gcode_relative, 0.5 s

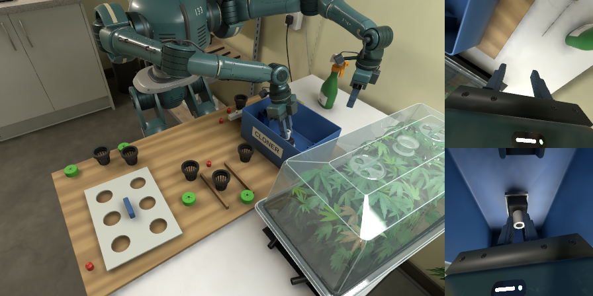R 508 176 74, 34 11 -94, -29 96 1, 21. L 565 399 166, -2 1 -100, -47 88 1, 52. Base. Camera 1003 -400 681, -61 39 -68, 53 85 1

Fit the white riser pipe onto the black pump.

T1 G91 G1 X-0.9 Y-0.4 Z13.2 A0.0 B0.0 C0.0 S0.0
